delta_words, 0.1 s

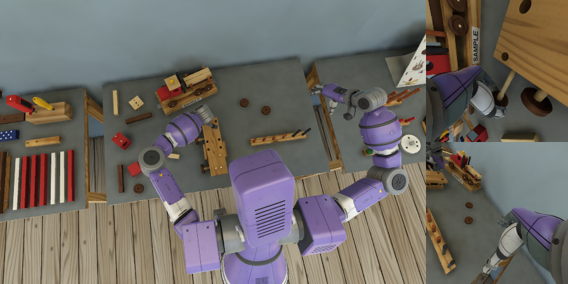R 455 945 412, 0 100 0, -61 0 80, 96, tips 15 -12 123, 21 106 124, 4 106 125, -13 107 122. L -152 1137 349, -54 68 -49, 15 -50 -85, 27, tips 15 -17 124, 15 -74 126, 7 -44 63, -10 -42 56. Base. Camera 1181, 0 97 25, 100 0 0

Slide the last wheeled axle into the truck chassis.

R right 0t500500500i500500500m500500500r500500500 L right 6 away 1 close 16t501483497i502519496m500500500r500500501 B500500500
